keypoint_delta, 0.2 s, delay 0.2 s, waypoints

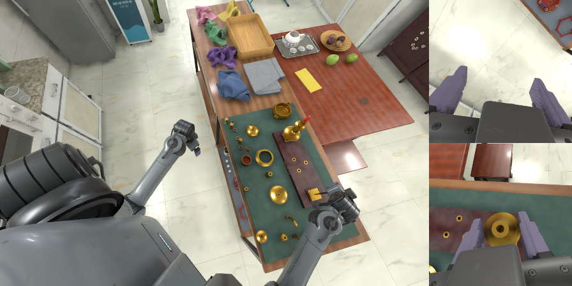R 544 736 67, 59 74 33, 49 0 -87, 52. L -123 812 296, 0 100 0, 70 0 -72, 94. Base. Camera 977, 0 93 37, 100 0 0

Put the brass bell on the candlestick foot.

R501552500503500491493500509 L500499500 B500500500
